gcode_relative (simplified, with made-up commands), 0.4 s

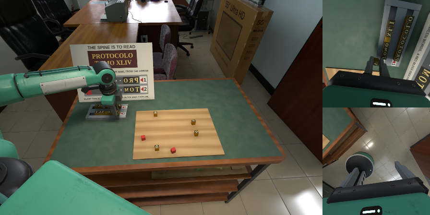R 403 -413 325, 0 0 -100, 0 -100 0, 110. L 497 447 67, 0 0 -100, 92 40 0, 17. Base. Head 25 45. Camera 127 35 602, 64 30 -71, 42 -91 0

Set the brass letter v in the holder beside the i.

T1 G91 G1 X0.0 Y0.3 Z0.1
T2 G91 G1 X-28.5 Y103.7 Z-2.1 A0.1 B0.3 C1.1 S11.4
